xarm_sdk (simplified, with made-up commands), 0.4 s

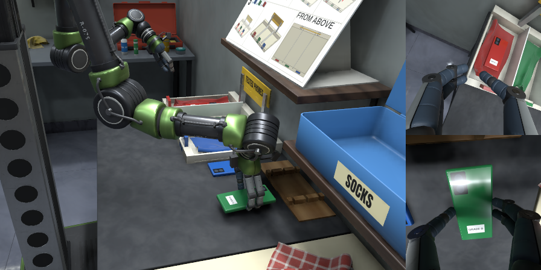R 456 -423 43, 8 -1 -100, -5 -100 1, 64, tips 0 -40 145, 12 41 147, -12 41 146. L 444 329 164, 49 -5 -87, 20 -96 17, 21, tips 0 20 145, 12 -18 146, -12 -18 146. Base. Camera 72 -1087 625, 31 82 -47, 94 -34 3
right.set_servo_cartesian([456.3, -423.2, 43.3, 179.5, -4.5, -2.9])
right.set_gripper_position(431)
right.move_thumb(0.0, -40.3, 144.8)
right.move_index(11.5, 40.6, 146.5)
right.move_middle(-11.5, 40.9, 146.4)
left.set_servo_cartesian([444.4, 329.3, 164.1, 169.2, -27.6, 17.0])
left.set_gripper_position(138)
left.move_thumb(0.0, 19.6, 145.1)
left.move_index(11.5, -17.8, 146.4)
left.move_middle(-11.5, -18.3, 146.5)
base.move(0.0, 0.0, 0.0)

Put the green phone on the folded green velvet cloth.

right.set_servo_cartesian([445.5, -389.1, 64.5, 179.4, -8.7, -3.6])
right.set_gripper_position(331)
right.move_thumb(0.0, -17.4, 140.1)
right.move_index(11.5, 19.7, 143.5)
right.move_middle(-11.5, 20.0, 143.3)
left.set_servo_cartesian([444.4, 329.3, 164.1, 169.1, -27.6, 17.0])
left.set_gripper_position(143)
left.move_thumb(0.0, 19.8, 145.2)
left.move_index(11.5, -17.8, 146.5)
left.move_middle(-11.5, -18.7, 146.8)
